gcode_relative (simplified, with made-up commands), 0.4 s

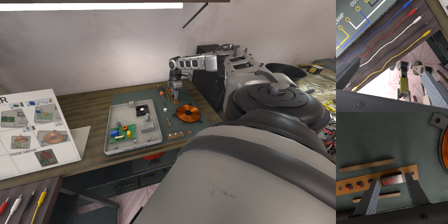R 427 -564 841, 0 0 -100, -82 57 0, 46. L 403 295 1081, 0 0 -100, 0 -100 0, 110. Base. Head -52 45. Camera 90 -64 1286, 44 -56 -71, -79 -62 0

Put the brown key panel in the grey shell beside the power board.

T1 G91 G1 X-0.2 Y0.4 Z-11.1
